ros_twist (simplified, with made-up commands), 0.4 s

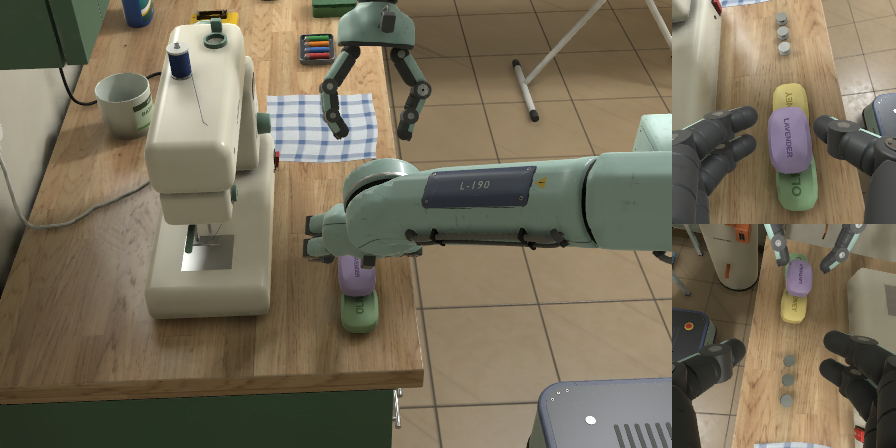R 638 -133 155, 7 61 -79, 99 4 12, 74, tips 0 -49 177, 15 47 178, -15 47 178. L 670 57 93, 8 -61 -79, -99 3 -13, 54, tips 0 40 176, 15 -34 177, -15 -39 178. Camera 703 875 891, 0 -73 -68, -100 3 -3

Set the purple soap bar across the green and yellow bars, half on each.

right_twist: {linear: {x: 0.000, y: 0.000, z: 0.000}, angular: {x: 0.00, y: 0.00, z: 0.00}}
right_gripper: {position: 0.074}
right_thumb: {thumb_x: 0.000, thumb_y: 0.000, thumb_z: 0.000}
right_index: {index_x: 0.000, index_y: 0.000, index_z: 0.000}
right_middle: {middle_x: 0.000, middle_y: 0.000, middle_z: 0.000}
left_twist: {linear: {x: -0.001, y: 0.062, z: 0.180}, angular: {x: 0.00, y: 0.00, z: 0.00}}
left_gripper: {position: 0.090}
left_thumb: {thumb_x: 0.000, thumb_y: 0.034, thumb_z: 0.000}
left_index: {index_x: 0.000, index_y: -0.037, index_z: 0.000}
left_middle: {middle_x: 0.000, middle_y: -0.034, middle_z: -0.002}
